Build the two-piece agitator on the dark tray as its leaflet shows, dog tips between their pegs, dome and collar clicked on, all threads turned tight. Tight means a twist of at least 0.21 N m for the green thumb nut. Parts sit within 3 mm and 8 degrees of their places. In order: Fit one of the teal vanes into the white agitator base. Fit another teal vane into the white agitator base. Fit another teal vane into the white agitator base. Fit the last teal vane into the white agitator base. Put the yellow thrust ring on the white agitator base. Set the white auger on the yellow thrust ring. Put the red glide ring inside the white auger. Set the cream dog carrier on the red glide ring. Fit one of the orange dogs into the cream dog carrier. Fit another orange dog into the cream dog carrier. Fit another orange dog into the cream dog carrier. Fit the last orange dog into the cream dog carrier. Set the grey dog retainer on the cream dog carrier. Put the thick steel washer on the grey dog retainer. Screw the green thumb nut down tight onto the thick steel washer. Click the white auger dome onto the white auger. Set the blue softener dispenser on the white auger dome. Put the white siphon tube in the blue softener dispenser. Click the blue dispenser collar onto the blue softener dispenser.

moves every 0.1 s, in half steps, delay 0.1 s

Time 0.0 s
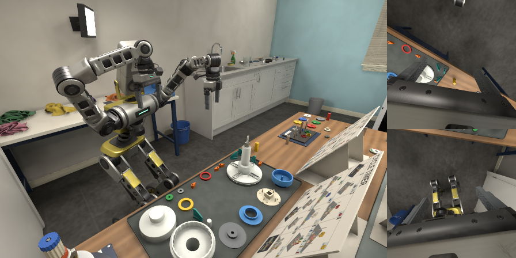C525 R452562444500600500450500413110e390531417 L523579480500600500549500587110e492539543

hold
R500498500 L500498500
R500490500e500490500 L500490500e500490500
R500480500e500478500 L500480500e500478500
R500470500e500468500 L500470500e500468500
R500462500e500462500 L500462500e500462500
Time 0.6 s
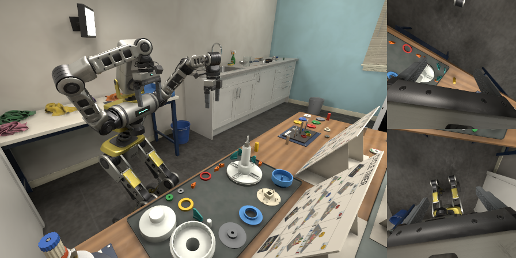C525 R452560444500600500450500413110e390528417 L523577480500600500550500587110e492536543

R500452500e500458502 L500452500e500458498
R498448500e503456503 L500448500e499458496
R500454500e502458502 L500454500e500458498
R500460500e500458500 L500460500e500458500
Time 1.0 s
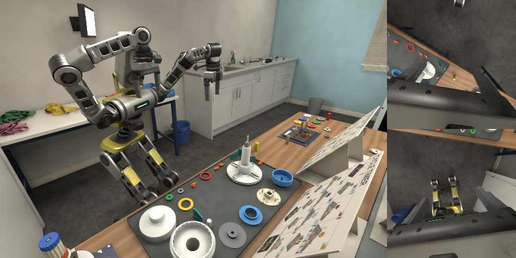C525 R452551444500600500450500413110e390520417 L523568480500600500550500587110e491528542

R500460500e500458500 L500460500e500458500
R500458500e500458500 L500458500e500458500
R500458500e502458500 L500458500e500458500
R500458500e502458500 L500458500e500458500
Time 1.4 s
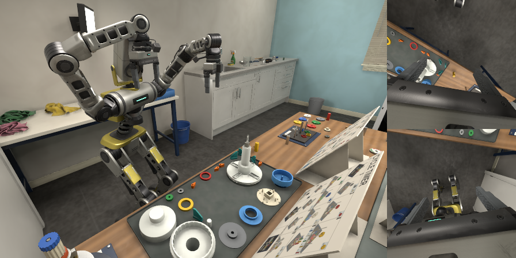C525 R452541444500600500450500413110e390510417 L523557480500600500550500587110e491518542

R500460500e500458500 L500460500e500458500
R500458500e500458500 L500458500e500458500
R500456500e500458500 L500458500e500458500
R500456500e502458500 L500456500e500458500
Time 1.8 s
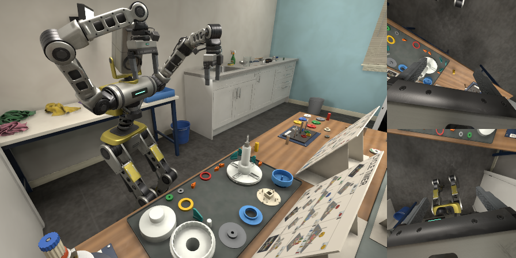C525 R452532444500600500450500413110e390501417 L523548480500600500550500587110e491509542

R500458500e500458500 L500458500e500458500
R500460500e500458500 L500460500e500458500
R500462500e500458500 L500462500e500460500
R500460500e500460500 L500458500e500460500
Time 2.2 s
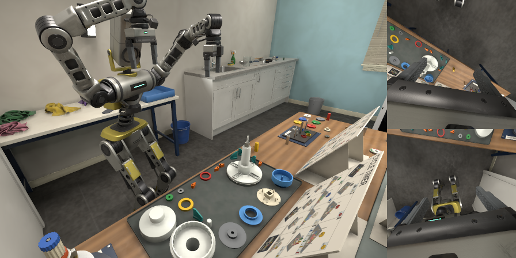C525 R452522444500600500450500413110e390492417 L523539480500600500550500587110e491500542

R500458500e500460500 L500458500e500460500
R500460500e500460500 L500462500e500460500
R500462500e500460500 L500462500e500460500
R500464500e500460500 L500462500e500460502
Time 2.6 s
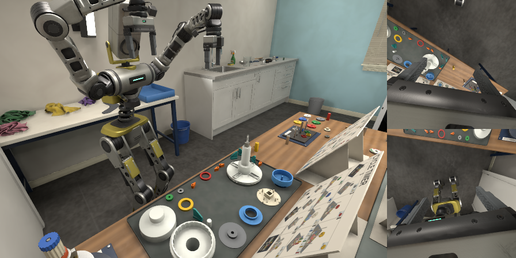C525 R452513444500600500450500413110e390483417 L523530480500600500550500587110e491491542

R500468500e500460498 L500468500e503460503
R500476500e497466497 L500476500e503466503
R500486500e500480498 L502486500e502480502
L500496500
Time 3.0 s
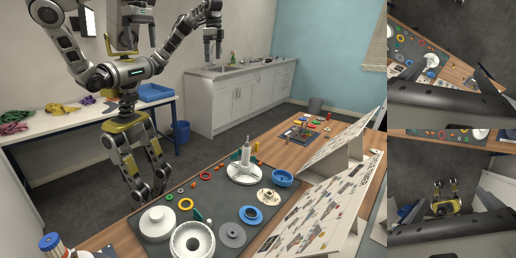C525 R452506444500600500450500413110e390475417 L523523480500600500550500587110e492483543

L500500500
hold
hold
hold
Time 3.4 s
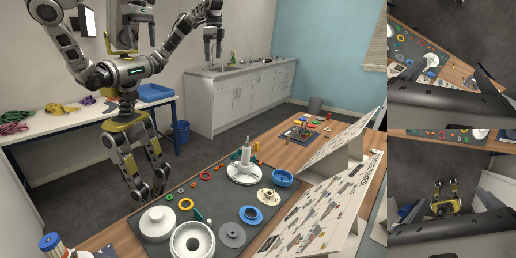C525 R452506444500600500450500413110e390474417 L523523480500600500549500587110e492482543

B502500499
B509500494
B520500488
B532499481
B542499475
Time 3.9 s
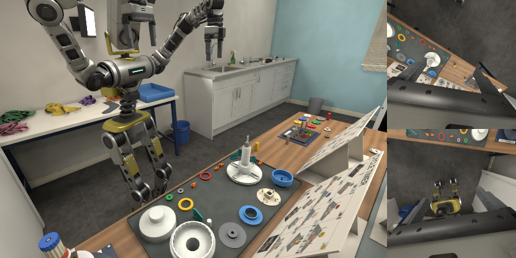C525 R453506443500600500449500414110e391474415 L524522477500600500551500586110e496482539

B551499470
B557499466
B562498463
B565497461
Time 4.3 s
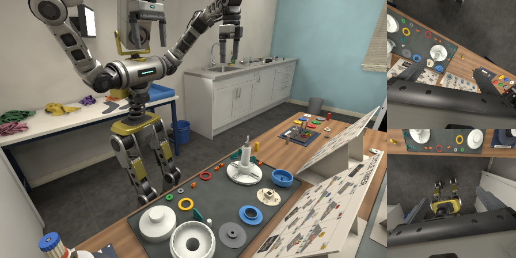C525 R464506429500600500442500418110e401474405 L538523457500600500557500582110e515482520

L499500496 B566497460
B565498461
B563498463
B558498466
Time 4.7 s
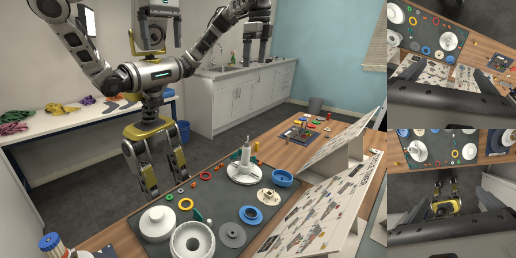C525 R479506403500600500432500427110e412474391 L556523421500600500568500574110e539482490

B551498469
B542499474
B533499480
L499498504 B523500486
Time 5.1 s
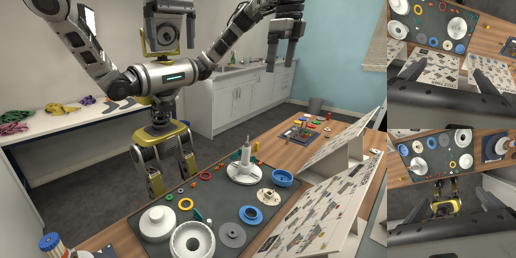C525 R487506386500600500426500433110e419474378 L565523397500600500574500568110e556482465

L499498504 B511500493
L499498504
hold
hold
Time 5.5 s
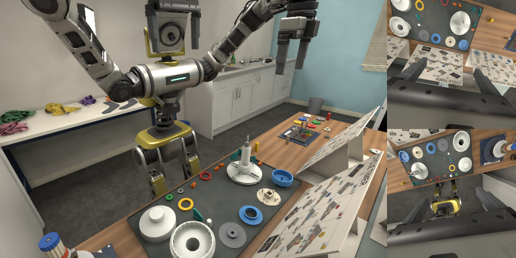C525 R489506379500600500423500436110e421474374 L568523388500600500576500565110e560482458

hold
hold
hold
L499502504500500500460
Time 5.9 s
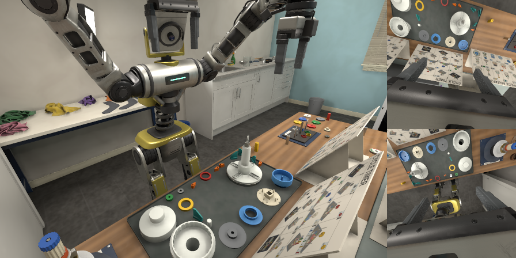C525 R489506379500600500424500436110e421474375 L568523388500600500576500565110e559482459

L498514519502496502460
L496528540505492503460
L495544564506488507460
L493554581508484509462
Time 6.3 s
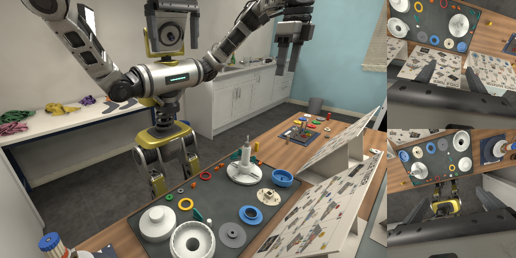C525 R489506379500600500424500436110e421474374 L567526392499600502574500567068e562482463

L491562590510482510500e547520576
L491564590508482510500e547530578
L492566590509482512500e549544577
L490566588509482512500e544550574
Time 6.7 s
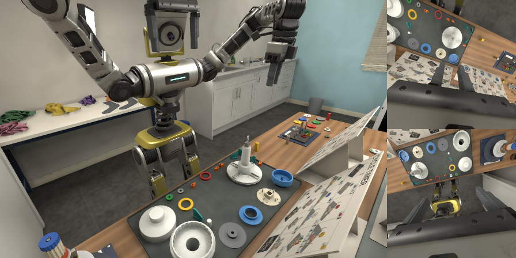C525 R489506379500600500424500436110e421474374 L565539411491599507565500576030e571486479

L491572584508484510500e542560573
L490574580506484511500e537564570
L492578575506484511500e533572569
L493584571506486509500e526574564
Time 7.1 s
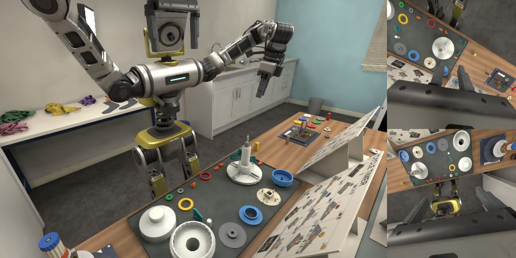C525 R489506379500600500424500436110e421474374 L563555430482598511554501584030e580498496

L494588567506488509500e519578561
L494590560506488509500e514582554
L495596552506488507500e508578547
L495598546503490505500e501568543
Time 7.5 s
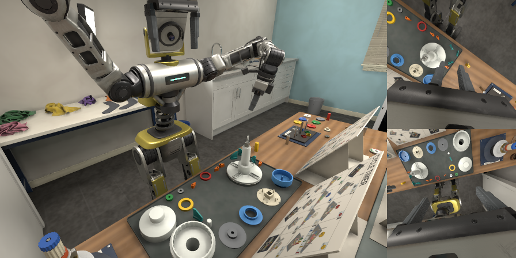C525 R489506379500600500424500436110e421474374 L562574444474596512546501589030e585516509

L495600542503492505500e497556535
L495602536503494505500e497550525
L498606527503494503500e500542510
L498606521e502536502
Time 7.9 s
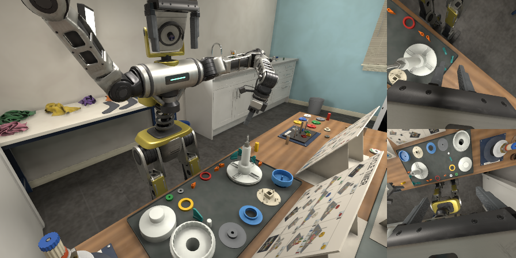C525 R489506379500600500424500436110e421474374 L561596454469594513540500592030e585529516

L499604515500498500500e507532492
L500598510500498500500
L499580506
L500556502e503522487
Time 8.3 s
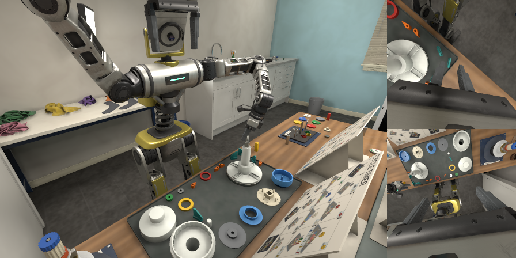C525 R489506379500600500424500436110e421475374 L560619457468594513537500593030e586536514

L500528500
L500510500
hold
hold
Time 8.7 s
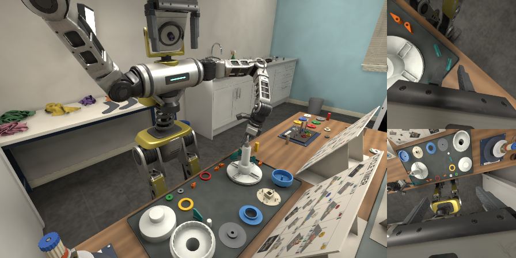C525 R489506379500600500424500436110e421474374 L560627458468594513537500593030e587539512

L503514495500500502500
L504530491
L503538493
L500536498
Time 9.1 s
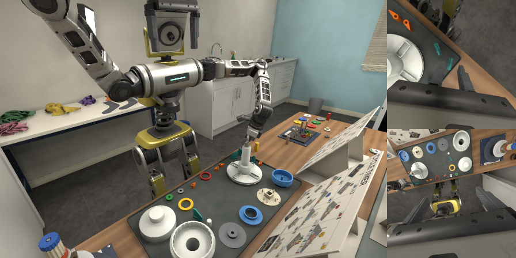C525 R489506379500600500424500436110e421474374 L561629457467593513537500593030e587540510

L500534500
L500532500
L500520500
hold
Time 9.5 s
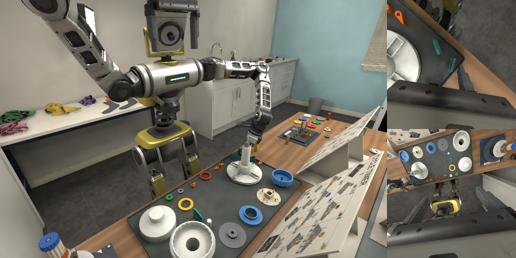C525 R489506379500600500424500436110e421474374 L561637456467593514537500593030e588543506

L500500500
L500500500498500500470
hold
L500500500500500500500
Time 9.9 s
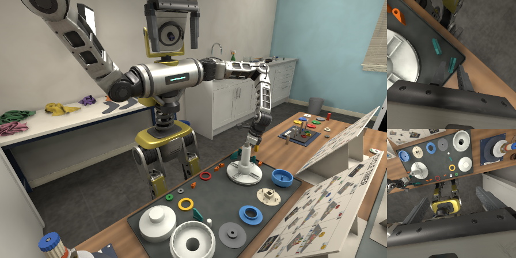C525 R489506379500600500424500436110e421474374 L561638456467593513537501593012e588543506

hold
L500496500
L500476500
L500454500500498500500
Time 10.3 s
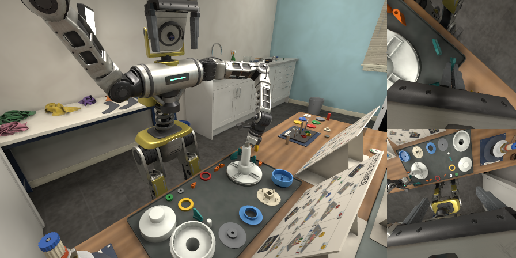C525 R489506379500600500424500436110e421474374 L561637456467593513537500593004e588543506

L501438494500492500500
L501434484500482500500
L503452475500472500500
L503474467500466502500
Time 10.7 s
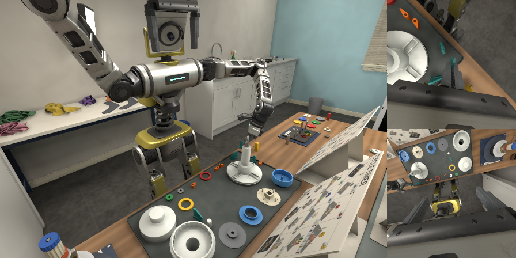C525 R489506379500600500424500436110e421474374 L561626455466594510531500595004e587539512

L503486465500462502500e504492489
L505488464500460500500
L505488464500460500500
L503488465500462500500
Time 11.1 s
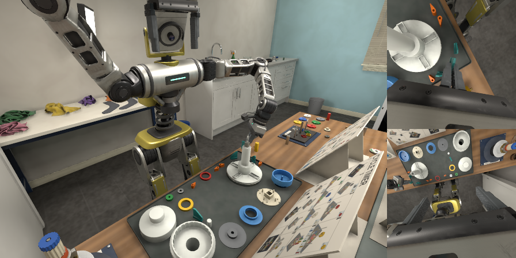C525 R489506379500600500424500436110e421474374 L562621446464593500500500600004e587538511

L503490465500462500500
L505488464498462500500
L505488464498462500500
L505488466500462500500
